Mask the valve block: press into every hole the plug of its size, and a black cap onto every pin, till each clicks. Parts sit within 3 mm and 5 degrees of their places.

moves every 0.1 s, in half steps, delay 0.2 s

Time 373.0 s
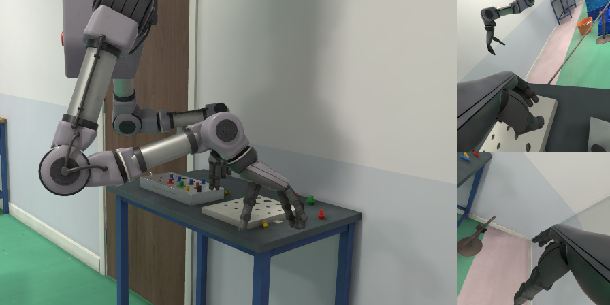C510 R528584509505598481595501530096t515488623i526605624m505606625r484606622l460602603e426555495 L498603661500600493495507600029t515475624i522432625m505432625r489460566l473462559e424553665

L583500407500482500500
L577506413500484500500
L569514425500486500500
L544528450500490500500
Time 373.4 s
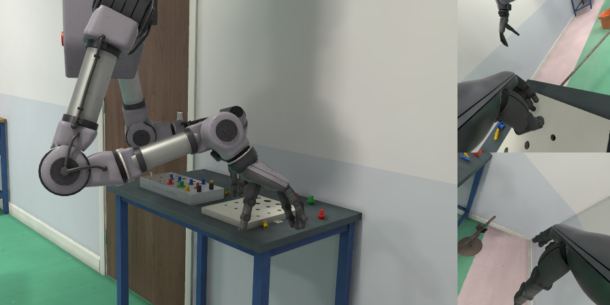C510 R528584509505598481595501530096t515488623i526605624m505606625r484606622l460602603e426555495 L516603642501600492482508598029t515475624i522432625m505432625r489460566l473462559e439560644

L521536477
L504528495501498497500
hold
hold
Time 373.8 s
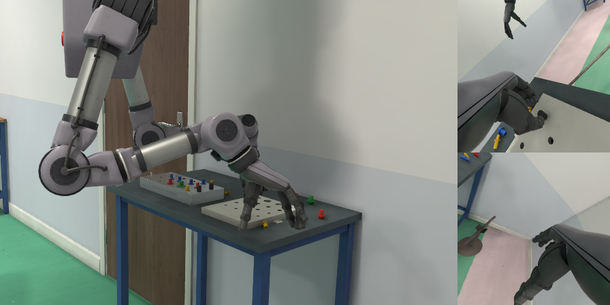C510 R528584509505598482595501530096t515488623i526605624m505606625r484606622l460602603e426555495 L522609635501600492478508597029t515475624i522432625m505432625r489460566l473462559e444560636

hold
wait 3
L500512500
L500522500
L500528500
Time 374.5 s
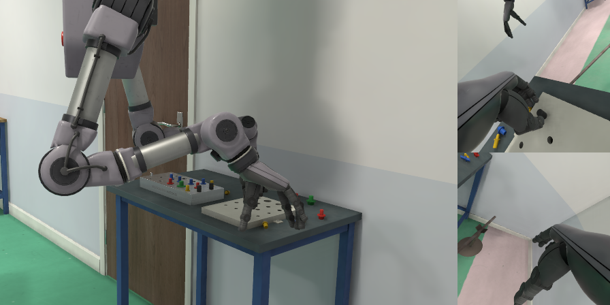C510 R528584509505598482595501530096t515488623i526605624m505606625r484606622l460602603e426555495 L522610635502600492478508597029t515475624i522432625m505432625r489460566l473462559e444560636

L501524502
L501514502
hold
hold
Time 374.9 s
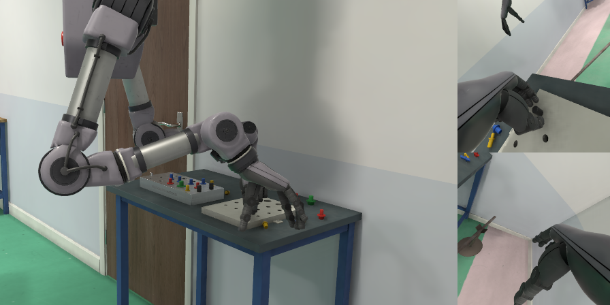C510 R528584509505598482595501530096t515488623i526605624m505606625r484606622l460602603e426555495 L522615635502600492478508597029t515475624i522432625m505432625r489460566l473462559e445560636

L497500499t500499500i500501500m500502500
Lt500495500i500504500m500505500
Lm500505500
Lt500496500i500504500m500505500
Lt500496500i500504500m500505500
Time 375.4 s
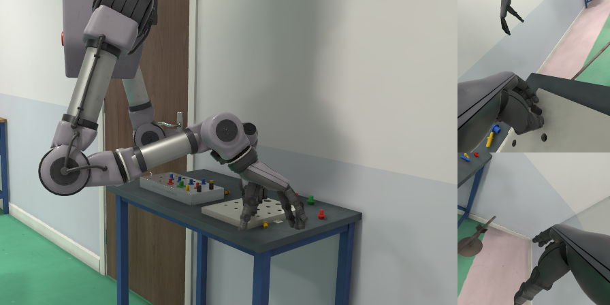C510 R528584509505598482595501530096t515488623i526605624m505606625r484606622l460602603e426555495 L522615635502600492478508597021t515472624i522435625m505436626r489460566l473462559e444560636

Lt500496500i500504500m500505500
Lt500496500i500504500m500506500
Lt500496500i500504500m500506500
Lt500501500i500504500m500501499
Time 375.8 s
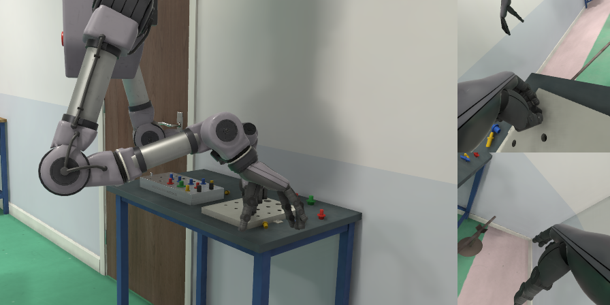C510 R528584509505598482595501530096t515488623i526605624m505606625r484606622l460602603e426555495 L522615635502600492478508597013t515468624i522439625m505441626r489460566l473462559e444560636

Li500505500m500500499
Li500505500
Lt500497500i500501500m500501500
Lt501488497i500503498m500505498r500500499l500500499
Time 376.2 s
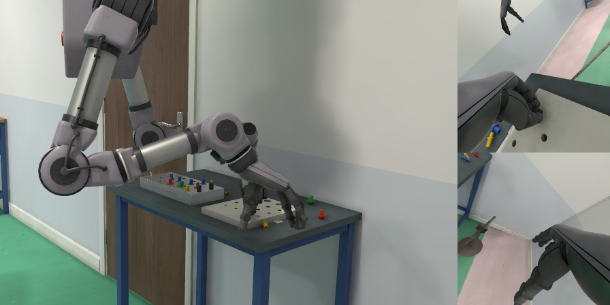C510 R528584509505598482595501530096t515488623i526605624m505606625r484606622l460602603e426555495 L522615635502600492478508597011t515469625i521443626m505442625r489460566l473462559e444560636

Lt501484495i500505497m500507497r500500497l500500497
L500498500t501485495i499506497
L500484500t501484494i499508497m500508496r500500497l500500498
L500466500t502482493i499510496m500510495r500500497l500500498
